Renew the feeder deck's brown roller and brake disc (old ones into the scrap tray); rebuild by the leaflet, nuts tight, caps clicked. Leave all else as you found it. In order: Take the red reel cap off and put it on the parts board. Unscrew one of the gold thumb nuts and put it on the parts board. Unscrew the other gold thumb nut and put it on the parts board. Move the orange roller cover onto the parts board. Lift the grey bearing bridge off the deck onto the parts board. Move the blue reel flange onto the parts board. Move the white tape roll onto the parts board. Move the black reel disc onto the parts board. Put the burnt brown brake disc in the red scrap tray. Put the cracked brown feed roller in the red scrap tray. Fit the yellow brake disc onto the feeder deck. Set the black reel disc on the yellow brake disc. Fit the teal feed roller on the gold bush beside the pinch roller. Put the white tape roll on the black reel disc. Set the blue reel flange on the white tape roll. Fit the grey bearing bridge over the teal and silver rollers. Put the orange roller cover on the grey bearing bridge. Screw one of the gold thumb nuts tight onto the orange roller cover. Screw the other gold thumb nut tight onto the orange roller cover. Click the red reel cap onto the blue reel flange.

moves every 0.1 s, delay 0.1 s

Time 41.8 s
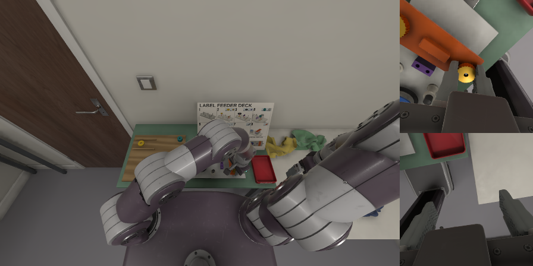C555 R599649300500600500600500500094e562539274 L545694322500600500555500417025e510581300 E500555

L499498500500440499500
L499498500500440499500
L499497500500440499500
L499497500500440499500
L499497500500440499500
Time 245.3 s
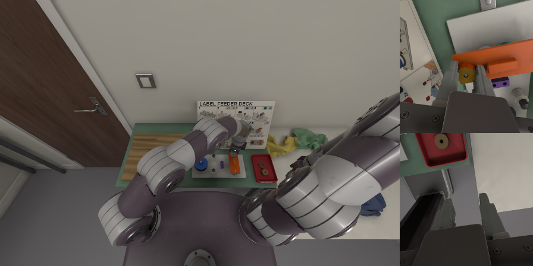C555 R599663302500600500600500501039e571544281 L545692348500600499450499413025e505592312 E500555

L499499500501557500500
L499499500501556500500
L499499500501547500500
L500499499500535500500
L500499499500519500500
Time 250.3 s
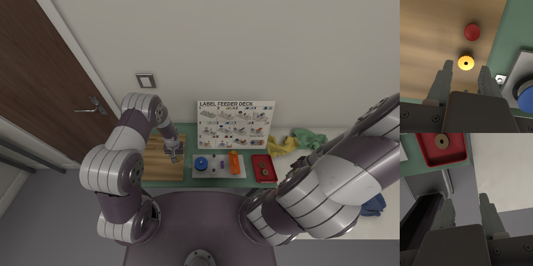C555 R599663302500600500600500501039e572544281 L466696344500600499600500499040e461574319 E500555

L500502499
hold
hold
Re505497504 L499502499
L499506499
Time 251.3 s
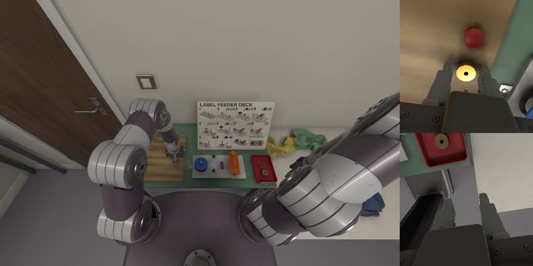C555 R599664302500600500600500501039e573545282 L466705344500600499600500499040e462582323 E500555

hold
L499499499501500500460
hold
hold
hold
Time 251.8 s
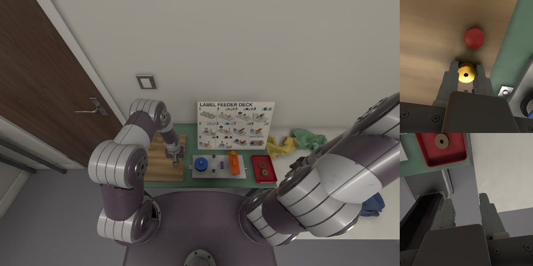C555 R599664302500600500600500501039e573545282 L466706344500600500600500499024e462583323 E500555

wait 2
L500493499
L500485499
L499474499
L500466499
L505462498499497500500
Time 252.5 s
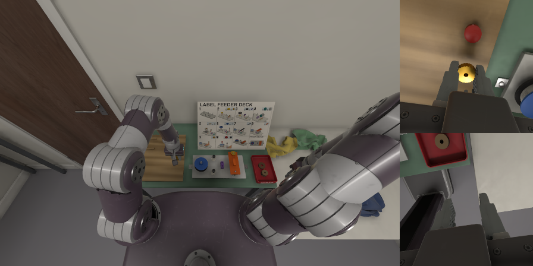C555 R599664302500600500600500501039e573545282 L466700344500600501600500499024e461577321 E500555

L511462495499494500500
L523470493500488500500
L534481490500482500500
L545490487499475499500
L551497485499470498500
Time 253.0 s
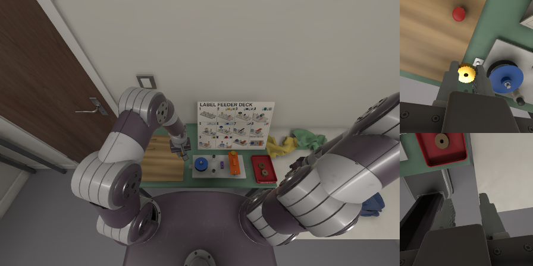C555 R599664302500600500600500501039e573545282 L477683341499600501598501521024e466564312 E500555

L554500484500465499500
L554500484500462499500
L554499484500461498500
L554499484500460498500
L554500484500460498500
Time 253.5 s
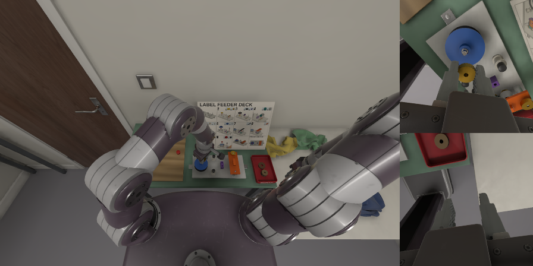C555 R599664302500600500600500501039e573545282 L506683333499600501564500577024e483565306 E500555

L555500483499461498500
L555500483499463499500
L553500484500466499500
L547502486500472499500
L540505488500478499500
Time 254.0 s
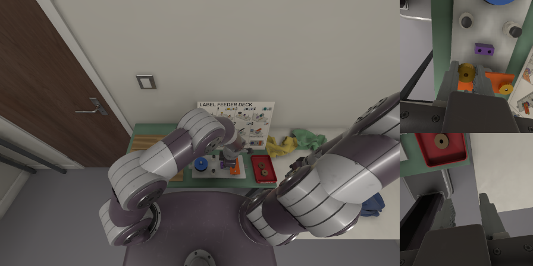C555 R599664302500600500600500501039e572545282 L534683325499600500503500600024e498571299 E500555

L528509491500485499500
L516512494500491499500
L508510497
L502507498
hold
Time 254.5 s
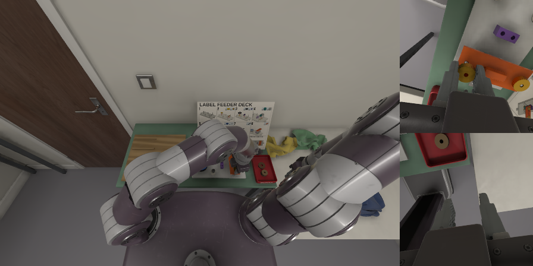C555 R598664302500600500600500501039e572545282 L545688322499600500483500599024e506578297 E500555

hold
hold
L499503500
L499507500
L499508500
L499507499
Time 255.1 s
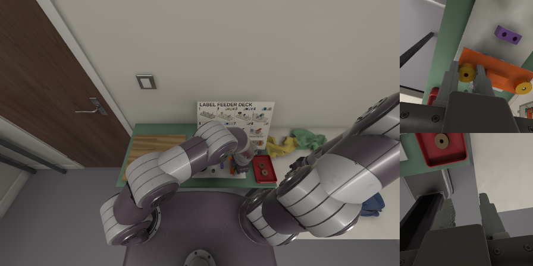C555 R599664302500600500600500501039e572545282 L545690322499600500483500599024e507580298 E500555

L499504499
hold
hold
L499500500500516499500
L499500500500534500500
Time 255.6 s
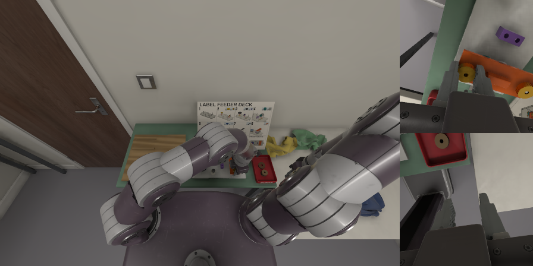C555 R599664302500600500600500501039e572545283 L545692322500600500486500599024e508582298 E500555

L499500500501548500500
L499500500501556500500
L499500500500560500500
L499500500501560500500
L499500500501560500500
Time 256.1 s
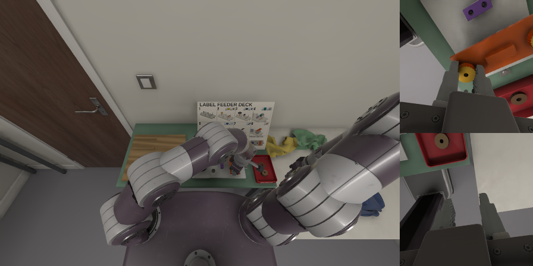C555 R599664302500600500600500501039e572545283 L545692322500600500572500569024e508582299 E500555

L499500500501560500500
L499500500501560500500
L499500500501560500500
L499500500501560500500
L499500500501560500500
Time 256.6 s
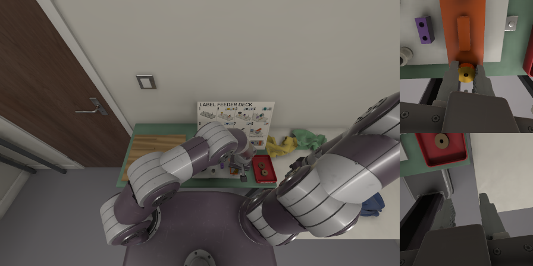C555 R599664302500600500600500501039e573545283 L545692322500600500597500476024e508581299 E500555

L499500500501560500500
L499500500501560500500
L499500500501560500500
L500500500501560500500
L500500500501560500500
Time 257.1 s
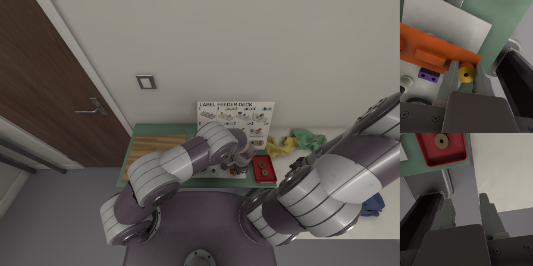C555 R599664302500600500600500501039e572545282 L545692322500600499510499401024e508582299 E500555

L500500500501560500500
L500500500501561500500
L499500500501560500500
L499500500501560499500
L499500500501559499500
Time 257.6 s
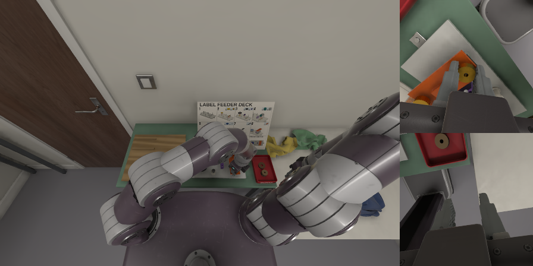C555 R599664302500600500600500501039e573545282 L545692322499600499415499447024e508582299 E500555

L499500499501560500500
L499500499501559500500
L499500499501552499500
L499499499501542499500
L499499499500525500500
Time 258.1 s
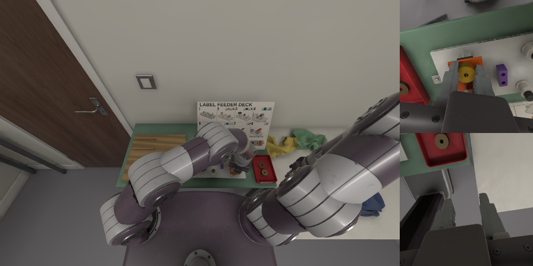C555 R599664302500600500600500501039e572545282 L545693322500600500411500545024e508582298 E500555

L499499499500509500500
hold
hold
L499500500500500500510
L499500500500500500508
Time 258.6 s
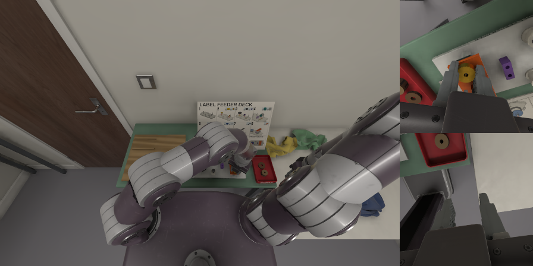C555 R599664302500600500600500501039e572545282 L545693322500600500418500558025e508581298 E500555

L499499499
hold
L499499499500491500500
L499499500500475500500
L499499500500459499500
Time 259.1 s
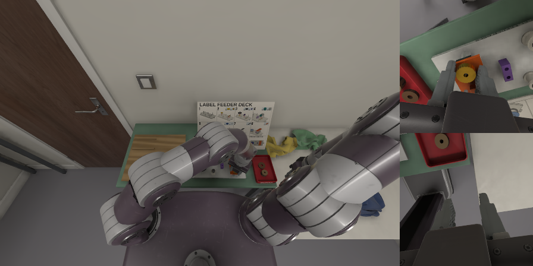C555 R599664302500600500600500501039e572545282 L545693322499600500413500549032e508582298 E500555

L499499499500448499500
L499500499500442500500
L499500499500440500500
L499499499500440500500
L499499499500440500500
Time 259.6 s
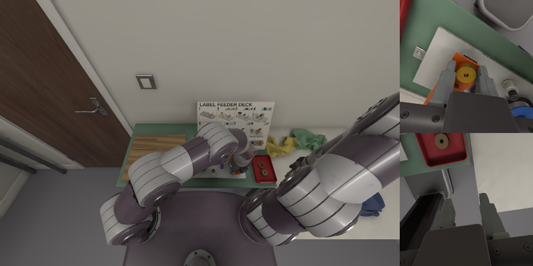C555 R599664302500600500600500501039e572545282 L545693322500600500411500453032e508582298 E500555

L499499499500440500500
L499499499499440499500
L499499500499440499500
L499499500500440500500
L499499499500440500500
